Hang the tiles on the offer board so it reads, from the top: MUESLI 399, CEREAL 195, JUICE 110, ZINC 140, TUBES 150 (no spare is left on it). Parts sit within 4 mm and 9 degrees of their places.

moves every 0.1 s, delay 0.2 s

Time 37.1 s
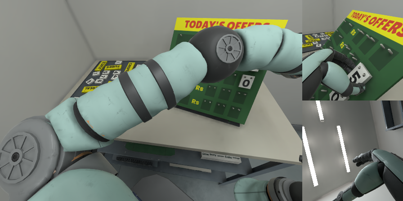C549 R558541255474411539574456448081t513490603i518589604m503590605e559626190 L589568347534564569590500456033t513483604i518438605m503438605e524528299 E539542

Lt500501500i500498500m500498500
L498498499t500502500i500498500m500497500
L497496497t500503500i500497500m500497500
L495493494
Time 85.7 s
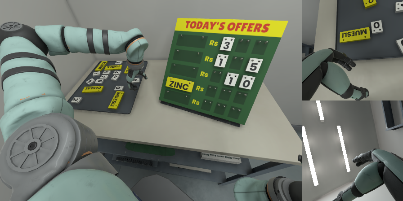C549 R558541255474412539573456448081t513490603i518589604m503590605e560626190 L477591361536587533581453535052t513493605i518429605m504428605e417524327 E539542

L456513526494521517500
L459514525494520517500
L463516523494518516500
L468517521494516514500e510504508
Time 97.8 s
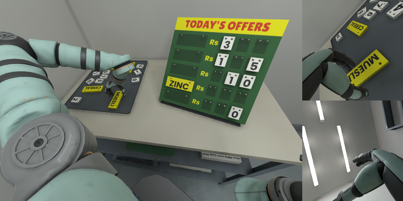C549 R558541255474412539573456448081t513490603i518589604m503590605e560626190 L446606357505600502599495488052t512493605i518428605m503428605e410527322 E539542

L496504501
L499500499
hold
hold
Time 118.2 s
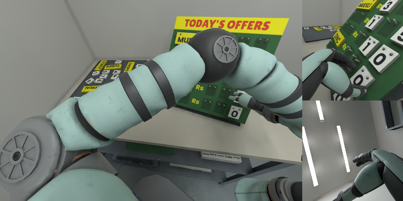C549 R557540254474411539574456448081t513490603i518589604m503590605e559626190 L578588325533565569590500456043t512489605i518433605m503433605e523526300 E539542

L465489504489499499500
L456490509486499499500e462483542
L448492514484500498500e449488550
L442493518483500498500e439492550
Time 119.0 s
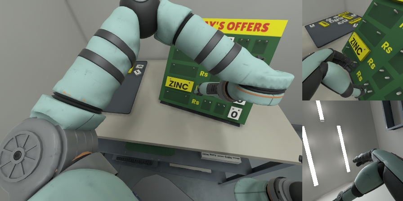C549 R558541255474412539573456448081t513490603i518589604m503590605e560626190 L545583330537583543589481459042t512488605i518433605m503433605e490516329 E539542

L443503525489502499500
L444504527490502500500
L446506528492502500500
L448508529493503500500
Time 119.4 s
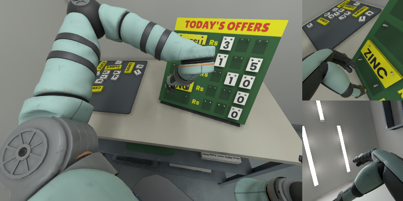C549 R558541255474412539573456448081t513490603i518589604m503590605e560626190 L516585342541588522587469461042t512488605i518433605m503433605e448519337 E539542

L449510531494503501500
L449510531496503502500
L450510531497504503500
L450509531498504504500
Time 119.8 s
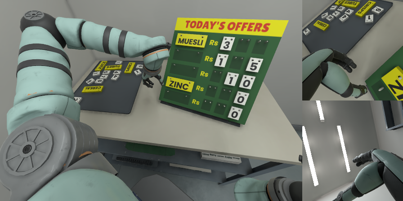C549 R558541255474412539573456448081t513490603i518589604m503590605e560626190 L496589354542590511585465461042t512488605i518433605m503433605e428522332 E539542

L450508530499504504500
L450508529499504505500
L449507529499504506500
L449506529500504506500
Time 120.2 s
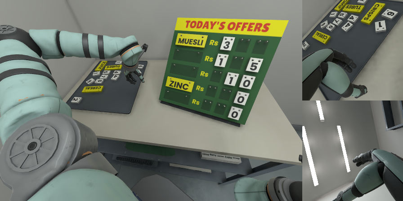C549 R558541255474412539573456448081t513490603i518589604m503590605e560626190 L473594368538592505584467457042t512488605i518433605m503433605e412525324 E539542

L449506529500504507500
L449505528500505507500
L448504527500505507500
L448504526501505508500
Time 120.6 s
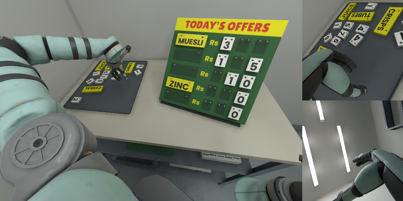C549 R558541255474412539573456448081t513490603i518589604m503590605e560626190 L449598381530595500584474452042t512488605i518433605m503433605e406526319 E539542

L448504524501505508500
L447504523502505508500
L446505522502505509500
L447505520502506509500
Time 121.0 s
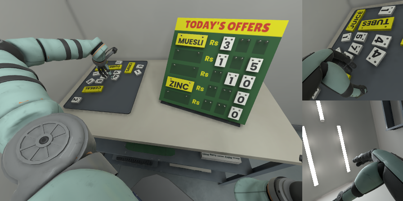C549 R558541255474412539573456448081t513490603i518589604m503590605e560626190 L422601394518598497582483445042t512488605i518433605m503433605e404527317 E539542

L452507516502506508500
L457510512502505507500
L465511508502504505500
L474511505502503504500e508505509
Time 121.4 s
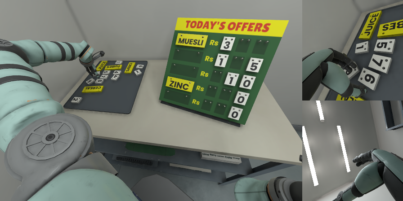C549 R558541255474412539573456448081t513490603i518589604m503590605e560626190 L401604401507600498578493438042t512488605i518433605m503433605e405529319 E539542

L483510502502502503500
L491505501
L496502500501501501500
L499499499
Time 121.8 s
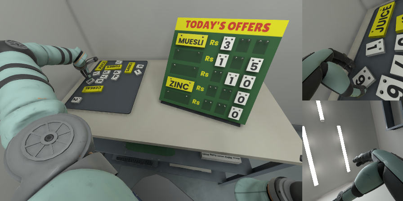C549 R558541255474412539573456448081t513490603i518589604m503590605e560626190 L388609404501600500575499434042t512488605i518433605m503433605e407531321 E539542

hold
hold
L501498499
hold
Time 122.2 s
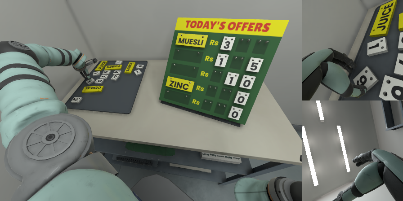C549 R558541255474412539573456448081t513490603i518589604m503590605e560626190 L386610404500600500575500433042t512488605i518433605m503433605e407531322 E539542

L502499498t500503500i500498500m500498500
L503500497499499501500
L503502497
L502503498
L501504499
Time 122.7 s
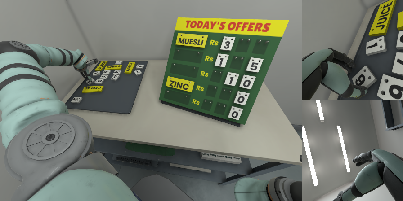C549 R558541255474412539573456448081t513490603i518589604m503590605e560626190 L387611404499600499575500434046t512490605i518432605m503431605e408532322 E539542

L500505499
L500505498
L500504498
L500502499
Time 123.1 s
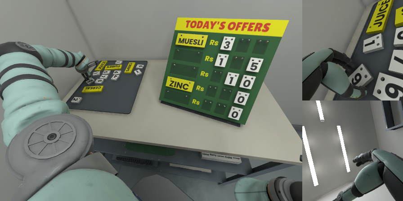C549 R558541255474412539573456448081t513490603i518589604m503590605e560626190 L387614404499600499575500434046t512490605i518432605m503431605e409533324 E539542

L500500499
hold
L500498498
hold
hold
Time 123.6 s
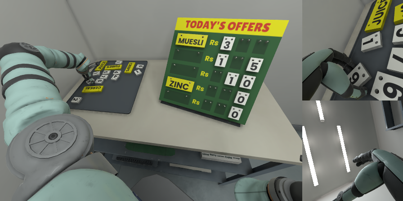C549 R558541255474412539573456448081t513490603i518589604m503590605e560626190 L387616404499600499575500434046t512490605i518432605m503431605e410533324 E539542

hold
L501498498m501499500
L502498497
L502497497
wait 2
L500499499t500499500i500501500m500501500
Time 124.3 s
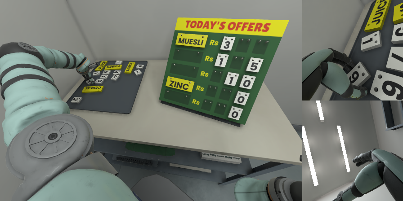C549 R558541255474412539573456448081t513490603i518589604m503590605e560626190 L388616403499600499575500434047t512491605i518432605m504430605e409533324 E539542

Lt500495500i500505500m499505500
hold
L501498498t500495500i500505500m500505500
L501496498t500496500i500505500m500505500
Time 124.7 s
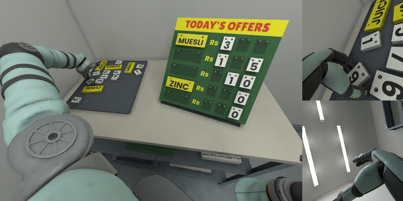C549 R558541255474412539573456448081t513490603i518589604m503590605e560626190 L388616404499600499575500434045t512490605i518433605m504431605e409533324 E539542

L500493498t500496500i500505500m500505500
L500489498t500501500i500501500m500505500
L502487499t500497499i500502499m500501499
L511486503500499499500t501488498i499506499m500502499
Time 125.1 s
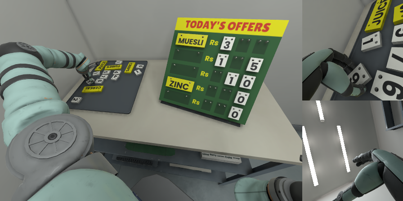C549 R558541255474412539573456448081t513490603i518589604m503590605e560626190 L388615403499600499575500434036t512486605i518438606m503437606e409533323 E539542

L522485507499497498500t502480496i499511498m500504499
L534485508498495497500t502480495i499512497m500506498
L543484508497494496500t501481496i500514497m500507498
L552482506497494495500m500508498
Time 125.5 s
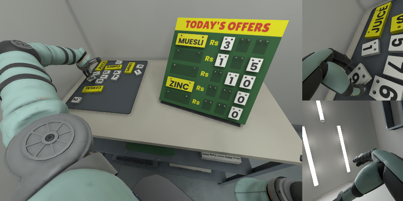C549 R558541255474412539573456448081t513490603i518589604m503590605e560626190 L393609405501600499576498436034t513484604i518439605m503438605e409531323 E539542

L559480503497494494500t501481496
L561479498498494494500
L561479494499494495500e518491509
L559478489499494495500e517489507
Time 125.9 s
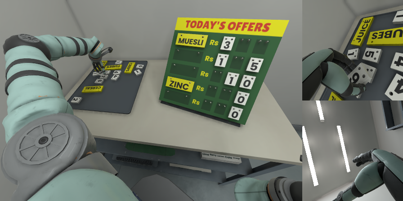C549 R558541255474412539574456448081t513490603i518589604m503590605e560626190 L415602408509599495582490443033t512484604i518439605m503438605e416530328 E539542

L558476485499495495500e515488505
L557475481500495494500
L556474477501495494500
L554474473502496495500
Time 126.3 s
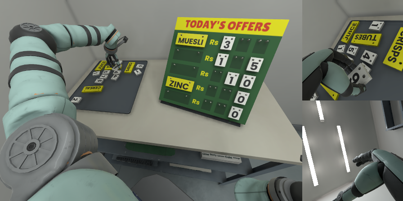C549 R558541255474412539574456448081t513490603i518589604m503590605e560626190 L442593405517598495585483451033t512484604i518440605m503439605e422525330 E539542

L553474471503497495500
L551474469503497494500
L550473467504497494500
L550473466505497495500
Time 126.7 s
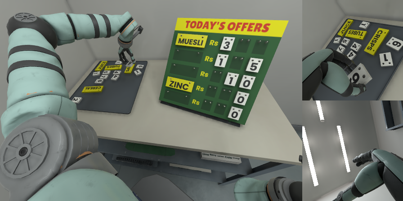C549 R558541255474412539573456448081t513490603i518589604m503590605e560626190 L467582394525597500587478456033t512484604i518440605m503439605e425520331 E539542

L550474464505498495500
L549475463506498496500
L549476463507498496500e528484502
L551478464508498496500
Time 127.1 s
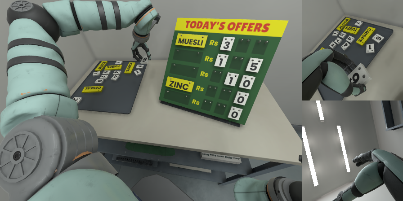C549 R558541255474412539573456448081t513490603i518589604m503590605e560626190 L489571380532594509587475458033t512484604i518440605m503439605e431515331 E539542

L553481465509498497500
L556485468510498498500
L558489471511498498500
L560493473513498499500
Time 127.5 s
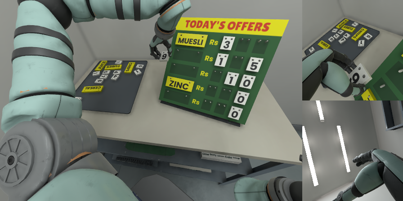C549 R558541255474412539574456448081t513490603i518589604m503590605e560626190 L515561364536590524587477458033t512484604i518440605m503439605e451506332 E539542

L561496475514498499500
L561499477515498499500
L560501479516498500500
L556503482516498500500
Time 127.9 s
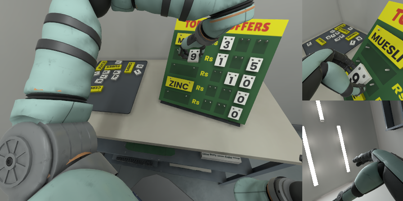C549 R558541255474411539574456448081t513490603i518589604m503590605e559626190 L538558354536584541589483457033t512484604i518440605m503439605e473504329 E539542

L550506487515499500500
L541508493513500500500
L531508497511501500500
L520506500507501500500
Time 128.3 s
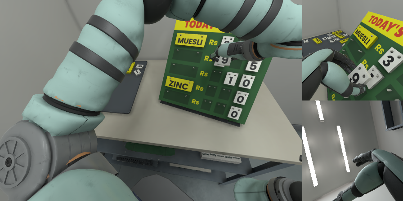C549 R557541255475411539574456448081t513490603i518589604m503590605e559626190 L563560348533573561590495457033t512484604i518440605m503439605e501507316 E539542

L512504502504500499500
L505502502502500499500
hold
hold
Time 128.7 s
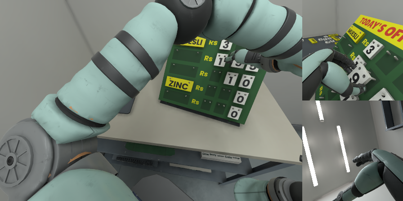C549 R557541255474411539574456448081t513490603i518589604m503590605e559626190 L575564347533565569590500457033t512484604i518440605m503439605e513514309 E539542

hold
hold
L498499501
L497499502
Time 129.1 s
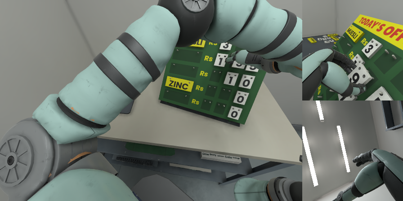C549 R558541255474411539574456448081t513490603i518589604m503590605e559626190 L575564348533565569590500457033t512484604i518440605m503439605e513514309 E539542

hold
hold
hold
L499499500
L498500502499499499500
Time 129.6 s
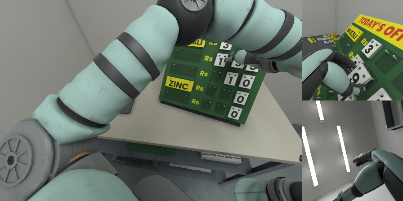C549 R558541255474411539574456448081t513490603i518589604m503590605e559626190 L575564348533565569590500457033t512484604i518440605m503439605e512514309 E539542

L498500504499498499500
L500501504
L501502503
L500502503
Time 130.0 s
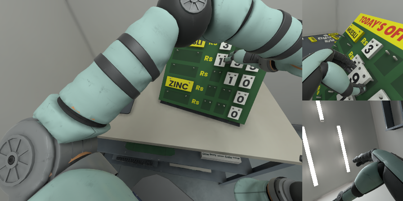C549 R558541255474411539574456448081t513490603i518589604m503590605e559626190 L575564350533565569591499458033t512484604i518440605m503439605e512515310 E539542

L500502503
L501502503
L501502503
L501502503
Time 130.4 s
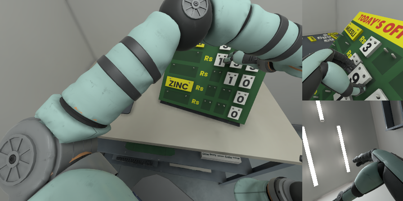C549 R557541255474411539574456448081t513490603i518589604m503590605e559626190 L576566351532565569591499458033t512484604i518440605m503439605e513517310 E539542

L501502503
L500501502
hold
hold
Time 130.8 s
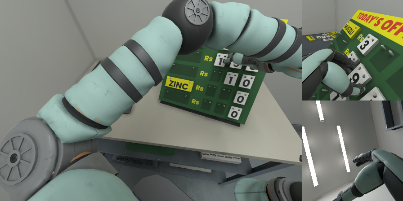C549 R557541255474411539574456448081t513490603i518589604m503590605e559626190 L576568353532565569591499458033t512484604i518440605m503439605e514519310 E539542

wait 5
L498498499t500490498i499507498m501503499
L498498498t501500500i500501500m500501500
Lt500501500i500499500m500499500
L499498499t500501500i500498500m500498500
Lt500501500i500498500m500497500
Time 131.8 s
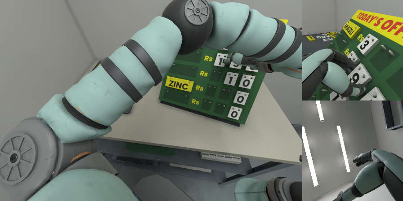C549 R557541255474411539574456448081t513490603i518589604m503590605e559626190 L576568353532565569591499458035t513486605i518439605m503438605e514519310 E539542

Lt500502500i500497500m500497500
L497496497t500503500
L496493494t500501500i500497500
L494489489
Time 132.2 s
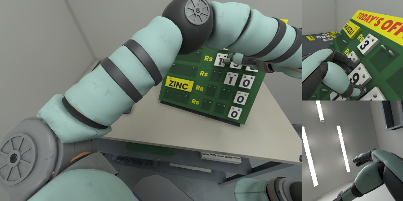C549 R557541255474411539574456448081t513490603i518589604m503590605e559626190 L576568352532565569591499458038t513487605i518437605m503436605e514519310 E539542

L490485486499500500500t500499500i500499500
L483484491497500501500
L474486498495501503500t500499500e478485515
L464488505492503504500e466483523
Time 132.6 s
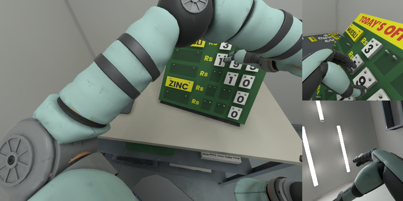C549 R557541255474411539574456448081t513490603i518589604m503590605e559626190 L574563348533565568591498458041t513488605i518434605m503434605e512514309 E539542

L455489511490504504500
L446490516488505505500
L440493520487506506500
L438495523488507506500
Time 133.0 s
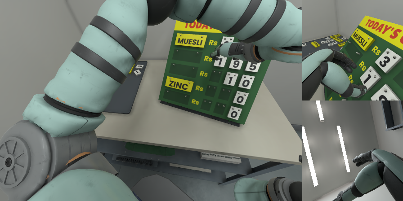C549 R558541255474411539574456448081t513490603i518589604m503590605e559626190 L559559350532574559589498454041t513488605i518434605m503434605e497505318 E539542

L438498525488507506500
L440502527489507507500
L442505528490507506500
L445508530491507506500
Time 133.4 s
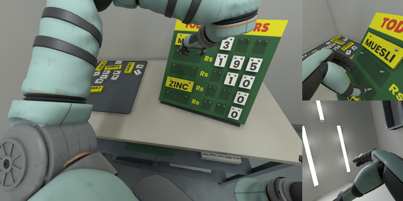C549 R558541255474412539573456448081t513490603i518589604m503590605e560626190 L533557359531586541584496445041t513488605i518434605m503434605e468501328 E539542

L447512533491507506500
L450516535492507506500
L452520536493508506500
L457525537494508507500
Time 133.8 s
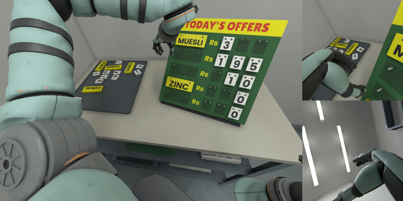C549 R558541255474412539573456448081t513490603i518589604m503590605e560626190 L508562372527593524577494437041t513488605i518434605m503434605e444505330 E539542

L462529538495509508500
L466533539496509508500
L469536540497510508500
L472538539497510508500
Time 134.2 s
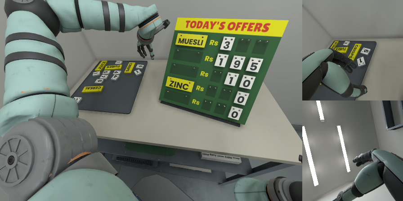C549 R558541255474412539573456448081t513490603i518589604m503590605e560626190 L488574389519598511569494428041t513488605i518434605m503434605e432514331 E539542

L475540537498510507500
L478539533499510507500
L481536528499510506500
L486531521500508504500
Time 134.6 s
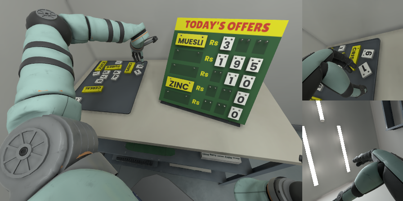C549 R558541255474412539573456448081t513490603i518589604m503590605e560626190 L475592406509600502558497418041t513488605i518434605m503434605e434522335 E539542

L490525515501506503500
L494518509501504502500
L498512504501502501500
L500505501
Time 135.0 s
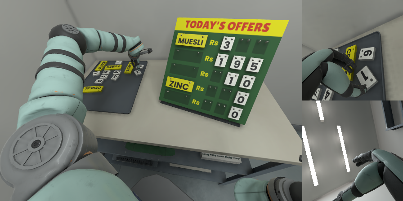C549 R558541255474412539573456448081t513490603i518589604m503590605e560626189 L467607416501600500547499412041t513488605i518434605m503434605e438531339 E539542

L500500499500500500500
hold
hold
hold
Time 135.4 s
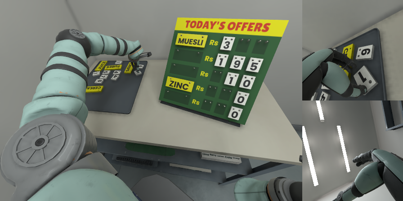C549 R558541255474412539573456448081t513490603i518589604m503590605e560626190 L466610418500600500546500411041t513488605i518434605m503434605e439534340 E539542

hold
L502498498
L503497498
hold
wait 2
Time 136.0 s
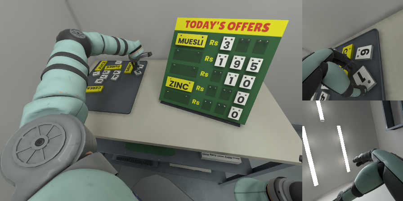C549 R558541255474412539573456448081t513490603i518589604m503590605e560626190 L466610418500600500545500411041t513488605i518434605m503434605e440534340 E539542

L499500499t500505500i500495500m500495500
L499502499501500501500t500508500i500492500m500491500
L500503498m500492500
L500503498
L500504498
